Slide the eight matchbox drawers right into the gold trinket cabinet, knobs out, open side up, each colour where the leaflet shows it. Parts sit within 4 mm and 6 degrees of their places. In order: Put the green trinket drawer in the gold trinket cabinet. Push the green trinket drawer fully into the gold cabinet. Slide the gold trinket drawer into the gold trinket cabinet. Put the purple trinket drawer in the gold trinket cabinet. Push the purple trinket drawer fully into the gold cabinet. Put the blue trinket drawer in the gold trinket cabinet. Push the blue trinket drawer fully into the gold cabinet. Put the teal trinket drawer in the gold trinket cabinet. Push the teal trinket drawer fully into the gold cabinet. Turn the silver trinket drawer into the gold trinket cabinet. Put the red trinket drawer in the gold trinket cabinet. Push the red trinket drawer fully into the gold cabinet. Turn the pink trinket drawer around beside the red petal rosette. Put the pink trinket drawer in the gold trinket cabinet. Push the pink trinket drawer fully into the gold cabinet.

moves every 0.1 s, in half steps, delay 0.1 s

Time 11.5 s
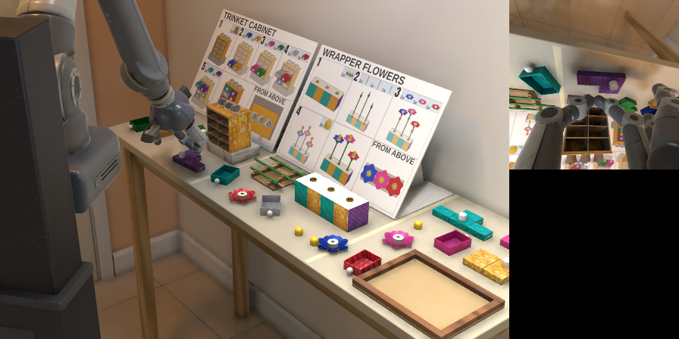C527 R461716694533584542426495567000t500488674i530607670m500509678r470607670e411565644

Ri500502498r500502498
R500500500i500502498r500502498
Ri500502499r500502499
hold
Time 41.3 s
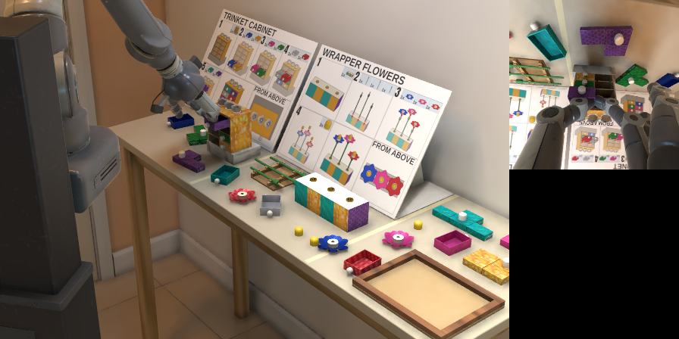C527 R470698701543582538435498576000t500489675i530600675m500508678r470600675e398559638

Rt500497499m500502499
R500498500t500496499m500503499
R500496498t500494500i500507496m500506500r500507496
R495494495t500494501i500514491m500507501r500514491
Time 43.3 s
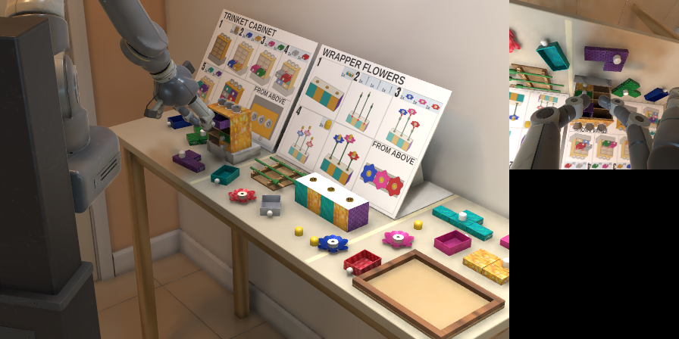C527 R466700697538585537429500571012t500481675i530624657m500517678r470624657e403557636

R519500515
R514498512
R509500506
hold
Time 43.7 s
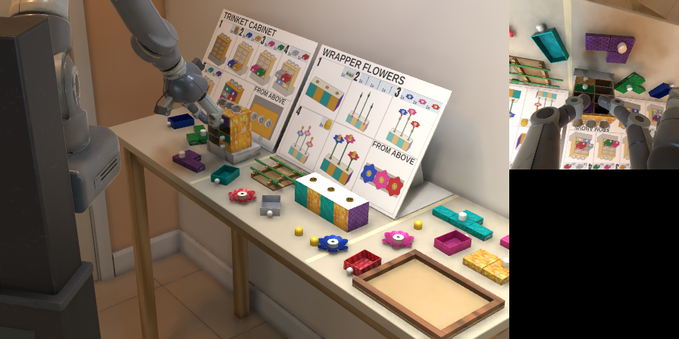C527 R470699700537585537429500570012t500481675i530624657m500517678r470624657e406558637

R502500502
Rt500499501
hold
R498498500t500498501
R485494497
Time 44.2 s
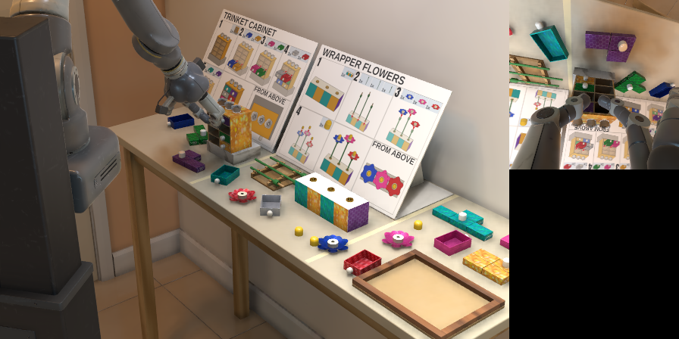C527 R470699701537585538429500571013t500480676i530624657m500517678r470624657e406558637

R469490497
R453496523500504500500i500500499
R445506554500508500500t500500499
R445518581500512500500t500501500i500501499
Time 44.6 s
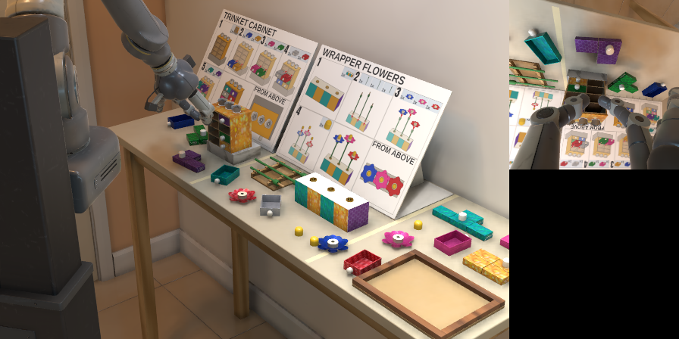C527 R459699708538585536432499573014t500480676i530624657m500517678r470624657e396559638

R451522590500516500500
R455524591500516500500
R456524593502512500500
R458524593502512500500
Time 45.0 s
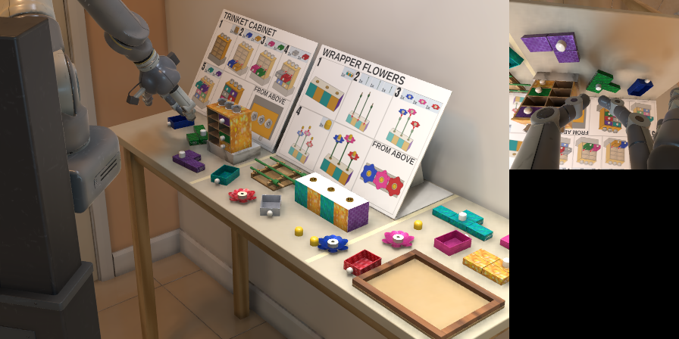C527 R451704726542585532440499580013t500481676i530625657m500517678r470624657e383573648

R458524593502514500500
R458524593502514500500
R458524593502514500500
R463526588502512502500e484586533
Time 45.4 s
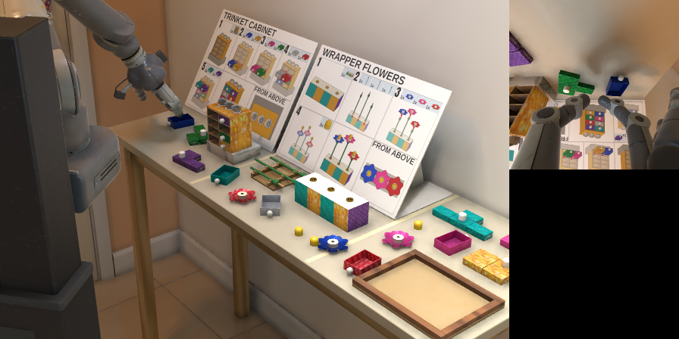C527 R441709746545585527450499586013t500481676i530625657m500517678r470624657e376591656

R468526581502508502500
R479522563
R491514542502500500500
R498506521
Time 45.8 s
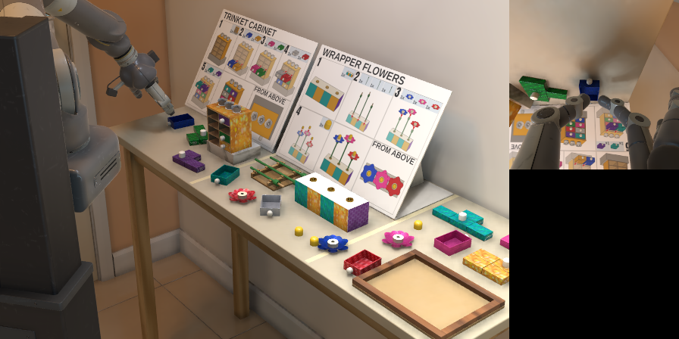C527 R436715761546585526453499588013t500481676i530625657m500517678r470624657e376606661

R499502506
hold
hold
hold
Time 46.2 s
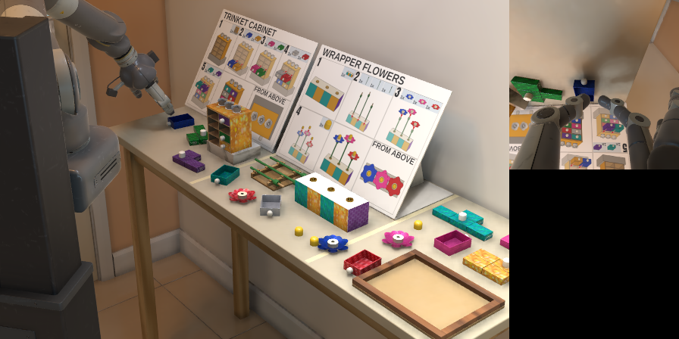C527 R435715761546585526453498588013t500481676i530625657m500517678r470624657e376607661

hold
R509514505500498500500
R516530509
R518534511
R514528508t500505500m500496500
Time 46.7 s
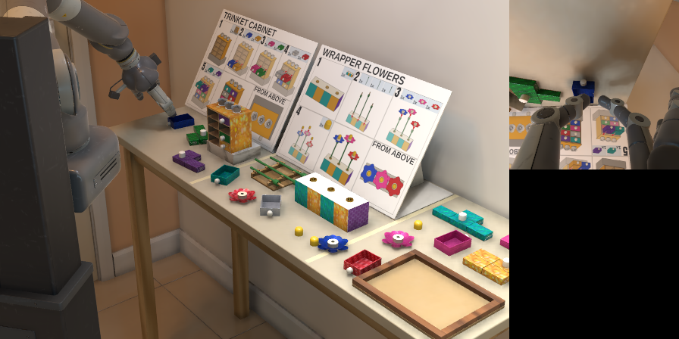C527 R438719762546585526452498588013t500481676i530625657m500517678r470624657e379611663

R509518503t500506500m500495500
R504514501t500506500m500495500
Rt500506500m500495500
R500502500t500506500m500495500
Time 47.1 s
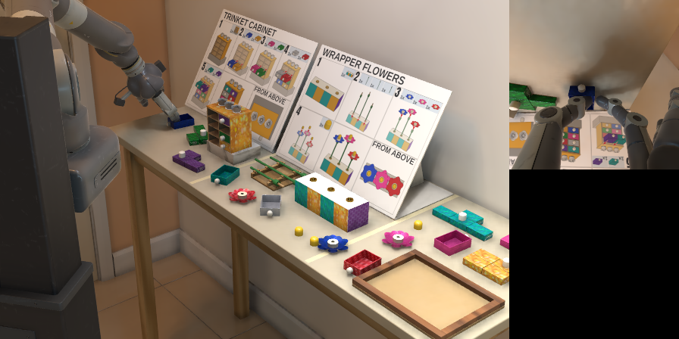C527 R439723763546585527452498588003t500486676i530625657m500513678r470624657e381614664

Rm500495500
Rt500507497i500497503m500489495r500498502
Rt500513493i500493506m500479489r500493506
R500498500t500518490i500493506m500472484
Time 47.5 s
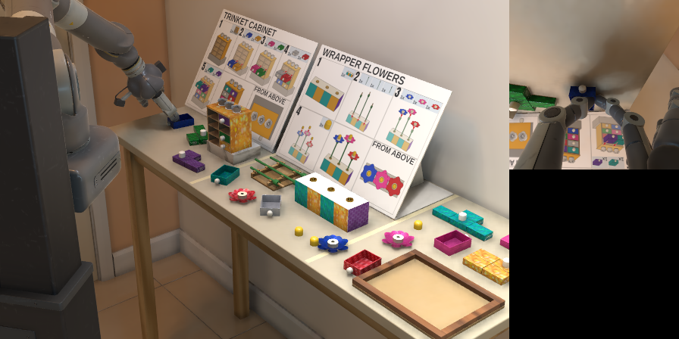C527 R439723763546585527452498588000t500490676i530624658m500510678r470623658e381614664

R498482498500498500500i500492506r500492506
R495466493t500513494i500492506m500479490r500492506
R493450471t500508497i500492506m500487494r500492506
R496446446500498500500i500492505r500492505
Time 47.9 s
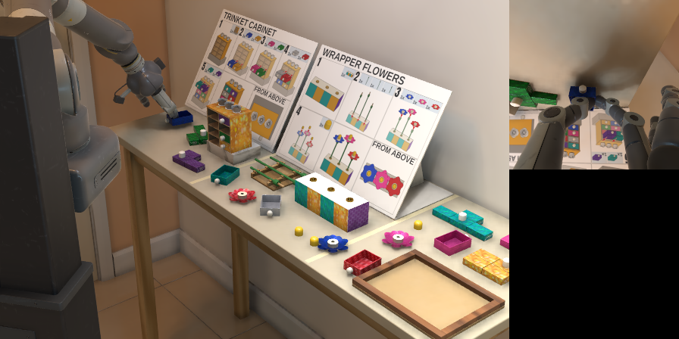C527 R438716760545585527451498587000t500490676i530612667m500509678r470612667e378606662

R507458424500490500500t500509496i500492505m500485493r500492505
R514480408500482500500t500512495i500492505m500481491r500492505
R519494399500480500500t500514493i500492505m500478489r500492504
R516500398498482500500t500516492i500493504m500475487
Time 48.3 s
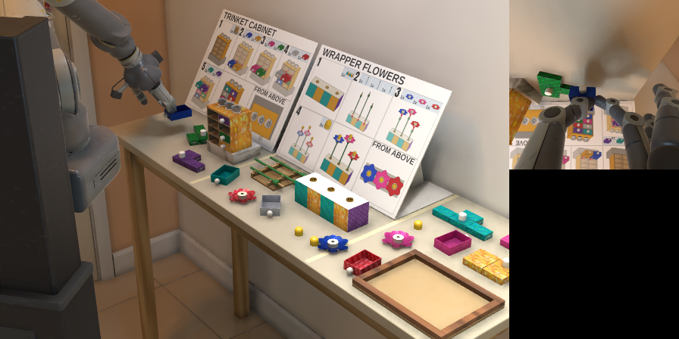C527 R441710742542584534441497581000t500490676i530603673m500509678r470602673e377586654

R520502395498486500500t500517491i500496502m500473485r500496502
R520502395498486498500t500518491m500471484r500495502
R520504395503484493500i500498500
R522504397508484488500t500516492i500498501m500474486
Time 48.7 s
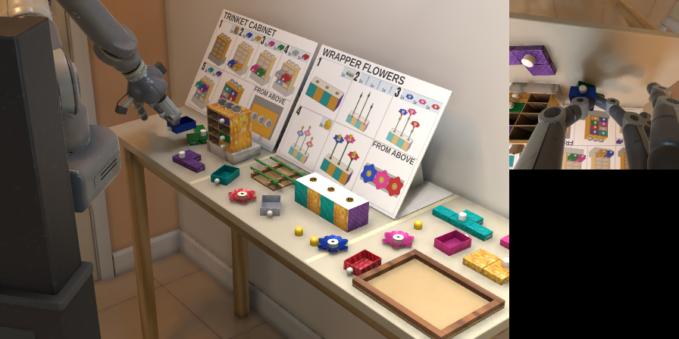C527 R444711722539584538433498574000t500491675i530599675m500509678r470596676e381573647

R530510407512486486500t500517492i500497501m500473486e484498491
R539516424514488485500t500517491i500497501m500472484
R541518458512492486500
R535518492510498488500t500516492m500474486
